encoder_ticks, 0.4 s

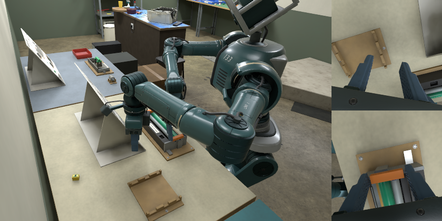R joints 90 -10 -100 93 -83 68 150, 275 172 76, -16 18 -97, 76 65 0, 59. L joints 106 75 -100 112 -84 93 -133, 400 358 168, 0 -1 -100, 18 -98 1, 44. Torso joints 356. Base. Camera 239 926 657, 10 -84 -53, -99 -15 5
3076,1940,912,3107,1103,2823,3755,59,3250,2899,915,3320,1092,3108,537,44,356,0,0,2048

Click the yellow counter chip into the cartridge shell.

3085,1943,921,3112,1112,2833,3757,68,3245,2899,913,3304,1087,3104,540,38,356,0,0,2048
